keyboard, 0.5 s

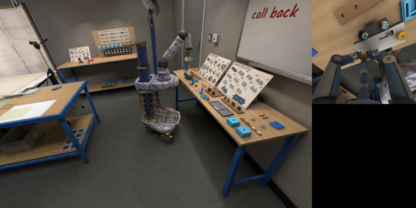R 360 552 1705, -5 100 1, -71 -3 -70, 16, tips 0 -17 146, 14 8 146, -13 7 146. Base. Camera 1392, -5 53 85, 100 9 0

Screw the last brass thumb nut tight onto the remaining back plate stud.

> a1 f2 w2 x15 thumb 0 -2 1 index 3 1 1 middle -2 1 1
